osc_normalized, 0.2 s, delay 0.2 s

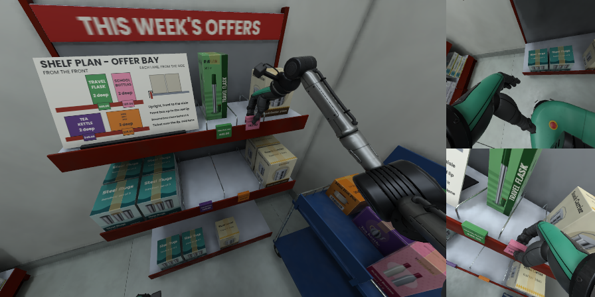R 610 -111 1175, -6 20 -98, 96 29 1, 9, tips 15 35 124, 23 59 125, 7 59 125, -10 43 56, -22 41 51. L 164 257 626, -4 -31 -95, -66 -71 25, 96, tips 15 12 123, 21 -106 124, 4 -106 125, -12 -107 122, -28 -104 102. Base. Head 0 36. Camera 99 0 1429, 79 0 -61, 0 -100 0

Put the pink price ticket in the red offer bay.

[-0.001, -0.001, -0.042, 0.000, 0.000, 0.000, 1.00, 0.000, 0.000, 0.000, 0.000, 0.000, 0.000, 0.000, 0.000, 0.000, 0.000, 0.000, 0.000, 0.000, 0.000, 0.000, 0.000, 0.000, 0.000, 0.000, 0.000, 0.000, -1.00, 0.000, 0.000, 0.000, 0.000, 0.000, 0.000, 0.000, 0.000, 0.000, 0.000, 0.000, 0.000, 0.000, 0.000, 0.000, 0.000, 0.000, 0.000, 0.000, 0.000]
